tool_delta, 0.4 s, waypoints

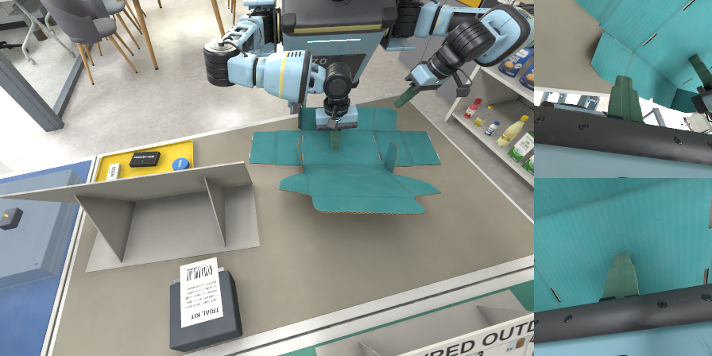R 175 572 571, 10 99 -10, -99 10 7, 0. L 366 484 647, -41 90 16, -83 -30 -47, 0. Base. Camera 587, -5 78 62, 100 7 0

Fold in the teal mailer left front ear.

R499500511500500500500 L463449542501498499500 B500500500
